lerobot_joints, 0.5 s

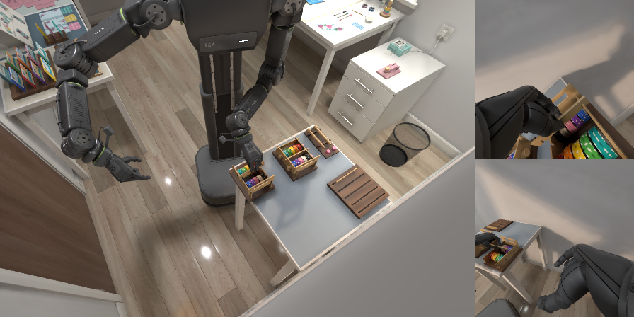R joints 8 69 -20 90 111 -61 -13, 425 -352 252, -35 53 -77, 92 35 -18, 39, tips 12 4 104, 12 74 105, 5 37 62, -8 34 56, -18 33 50. L joints -6 1 -42 95 -51 -68 71, 414 31 100, 24 8 -97, -91 -32 -26, 0, tips 13 -32 105, 18 -44 105, 4 -44 104, -8 -34 56, -18 -33 50. Torso joints 920. Base. Camera 906 -140 986, -53 12 -84, 21 98 1
{"right_j1.pos": 7.5, "right_j2.pos": 68.9, "right_j3.pos": -19.6, "right_j4.pos": 89.6, "right_j5.pos": 111.5, "right_j6.pos": -61.5, "right_j7.pos": -12.9, "right_grip.pos": 48, "right_thumb_x.pos": 12.3, "right_thumb_y.pos": 4.1, "right_thumb_z.pos": 104.4, "right_index_x.pos": 12.0, "right_index_y.pos": 74.4, "right_index_z.pos": 105.2, "right_middle_x.pos": 5.4, "right_middle_y.pos": 36.6, "right_middle_z.pos": 62.4, "right_ring_x.pos": -8.4, "right_ring_y.pos": 33.6, "right_ring_z.pos": 55.6, "right_little_x.pos": -17.6, "right_little_y.pos": 33.3, "right_little_z.pos": 49.9, "left_j1.pos": -5.6, "left_j2.pos": 0.9, "left_j3.pos": -42.1, "left_j4.pos": 95.4, "left_j5.pos": -51.0, "left_j6.pos": -68.1, "left_j7.pos": 70.7, "left_grip.pos": 0, "left_thumb_x.pos": 12.7, "left_thumb_y.pos": -32.2, "left_thumb_z.pos": 104.7, "left_index_x.pos": 17.6, "left_index_y.pos": -44.2, "left_index_z.pos": 104.9, "left_middle_x.pos": 4.1, "left_middle_y.pos": -43.7, "left_middle_z.pos": 104.1, "left_ring_x.pos": -8.3, "left_ring_y.pos": -34.0, "left_ring_z.pos": 55.5, "left_little_x.pos": -18.0, "left_little_y.pos": -32.9, "left_little_z.pos": 50.3, "t1.pos": 920.0, "forward.pos": 0.0, "left.pos": 0.0, "turn_left.pos": 0.0}

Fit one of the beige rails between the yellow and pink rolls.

{"right_j1.pos": 7.5, "right_j2.pos": 68.9, "right_j3.pos": -19.6, "right_j4.pos": 89.6, "right_j5.pos": 111.5, "right_j6.pos": -61.5, "right_j7.pos": -13.0, "right_grip.pos": 49, "right_thumb_x.pos": 12.3, "right_thumb_y.pos": 4.2, "right_thumb_z.pos": 104.4, "right_index_x.pos": 12.0, "right_index_y.pos": 74.5, "right_index_z.pos": 105.2, "right_middle_x.pos": 5.5, "right_middle_y.pos": 36.6, "right_middle_z.pos": 62.5, "right_ring_x.pos": -8.4, "right_ring_y.pos": 33.7, "right_ring_z.pos": 54.9, "right_little_x.pos": -17.4, "right_little_y.pos": 33.3, "right_little_z.pos": 50.1, "left_j1.pos": -5.8, "left_j2.pos": 1.8, "left_j3.pos": -42.0, "left_j4.pos": 95.3, "left_j5.pos": -50.4, "left_j6.pos": -66.3, "left_j7.pos": 71.6, "left_grip.pos": 0, "left_thumb_x.pos": 12.8, "left_thumb_y.pos": -46.4, "left_thumb_z.pos": 99.5, "left_index_x.pos": 17.0, "left_index_y.pos": -36.9, "left_index_z.pos": 101.9, "left_middle_x.pos": 4.2, "left_middle_y.pos": -36.8, "left_middle_z.pos": 100.4, "left_ring_x.pos": -8.4, "left_ring_y.pos": -34.0, "left_ring_z.pos": 55.6, "left_little_x.pos": -17.8, "left_little_y.pos": -32.9, "left_little_z.pos": 50.4, "t1.pos": 920.0, "forward.pos": 0.0, "left.pos": -0.1, "turn_left.pos": 0.0}
